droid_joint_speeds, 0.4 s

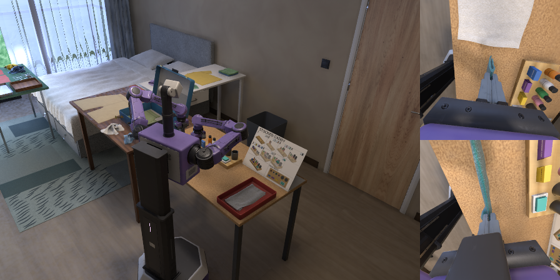R joints 103 17 83 110 -48 -100 49, 369 33 1008, 0 0 -100, 95 -30 0, 4. L joints 146 46 31 120 -41 -75 -38, 432 231 1010, 0 0 -100, 95 -30 0, 4. Torso joints 775. Base. Camera -1149 -1140 2207, 70 50 -51, 58 -81 1

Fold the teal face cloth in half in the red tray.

[0.00, 0.00, 0.00, 0.00, 0.00, 0.00, 0.00, 1.00, 0.00, 0.00, 0.00, 0.00, 0.00, 0.00, 0.00, 1.00, 0.000, 0.000, 0.000, 0.000]
